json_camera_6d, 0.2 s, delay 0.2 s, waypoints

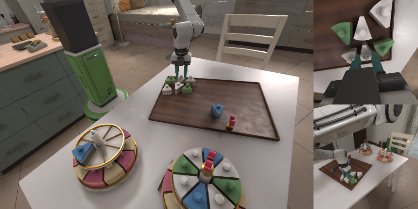R 136 -164 804, 10 75 66, -95 -12 28, 34. Base. Camera 484, -10 -74 -66
{"arm": {"position": [0.136, -0.164, 0.804], "rotation": [-0.292, 0.655, -0.697, -0.951, -0.124, 0.282], "gripper": 0.034}, "base": [0.000, 0.000, 0.000]}

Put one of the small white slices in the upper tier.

{"arm": {"position": [0.137, -0.159, 0.809], "rotation": [-0.293, 0.655, -0.697, -0.951, -0.124, 0.283], "gripper": 0.013}, "base": [0.000, 0.000, 0.000]}
